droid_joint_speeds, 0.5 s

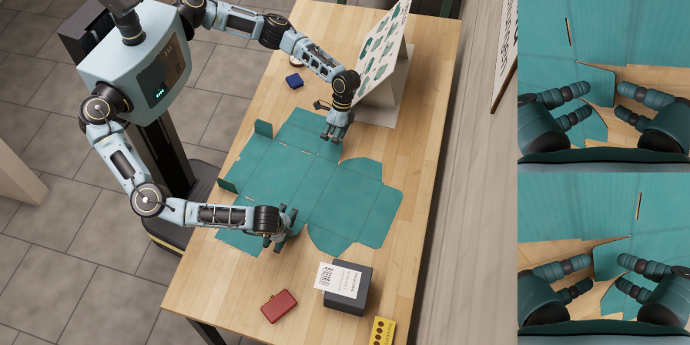R joints 61 30 -63 57 82 -79 -69, 586 -180 828, -1 34 -94, 1 94 34, 29, tips 19 -22 108, 19 23 109, -19 23 109, -19 -22 109. L joints 62 29 -63 56 82 -79 -71, 590 185 828, 0 -35 -94, 0 94 -35, 29, tips 19 23 109, 19 -23 109, -19 -23 109, -19 22 109. Torso joints 689. Base. Camera 931 -696 2119, -33 43 -84, 87 47 -10

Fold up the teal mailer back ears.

[0.04, -0.11, -0.01, 0.07, -0.06, -0.03, 0.19, 0.74, 0.000, 0.000, 0.000, 0.000, 0.000, 0.000, 0.000, 0.000, 0.000, 0.000, 0.000, 0.000, 0.03, -0.09, -0.01, 0.10, -0.06, -0.03, 0.20, 0.73, 0.000, 0.000, 0.000, 0.000, 0.000, 0.000, 0.000, 0.000, 0.000, 0.000, 0.000, 0.000, 0.000, 0.000, 0.000, 0.000]
